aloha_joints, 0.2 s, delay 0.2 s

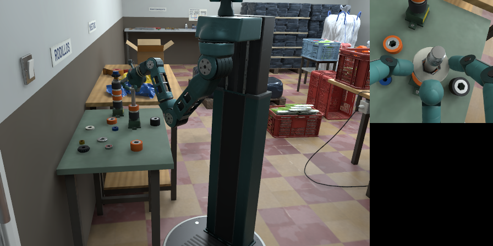R joints 93 33 118 18 -90 127, 44 -551 209, -29 -59 -76, -74 64 -21, 42, tips 0 -33 143, 29 17 155, 19 -11 99. Torso joints 547. Base. Camera 1015 725 636, -68 -64 -36, -69 73 2
[1.631, 0.581, 2.066, 0.313, -1.562, 2.220, 0.29, 0.000, -0.033, 0.143, 0.029, 0.017, 0.155, 0.019, -0.011, 0.099, 0.547, 0.000, 0.000, 0.000]

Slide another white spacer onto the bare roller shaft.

[1.624, 0.448, 2.079, 0.308, -1.361, 2.148, 0.26, 0.000, -0.031, 0.143, 0.025, 0.015, 0.154, 0.019, -0.010, 0.099, 0.547, 0.000, 0.000, 0.000]
